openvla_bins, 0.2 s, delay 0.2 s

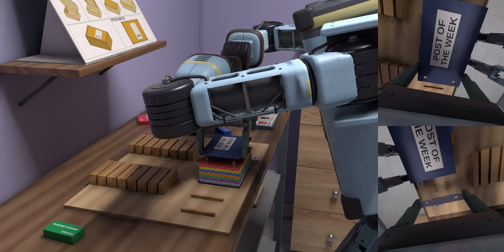R 136 -4 1307, 0 95 31, -95 -9 30, 99. L 86 62 1144, 0 95 31, 94 10 -33, 104. Base. Camera 1357, 0 -95 -31

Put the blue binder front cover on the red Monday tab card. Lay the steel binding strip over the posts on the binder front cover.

128 128 128 128 128 128 206 128 132 129 128 128 128 218 128 128 128
